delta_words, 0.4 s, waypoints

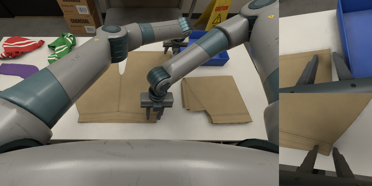R 68 629 188, 0 98 -21, 100 0 1, 43. L 191 627 613, 0 93 38, 100 -1 0, 43. Base. Head 0 63. Camera 1457, 0 89 45, 100 0 0

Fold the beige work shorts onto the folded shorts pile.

R down 8 L down 8 away 2 tipnear 1 B500500500 E499496
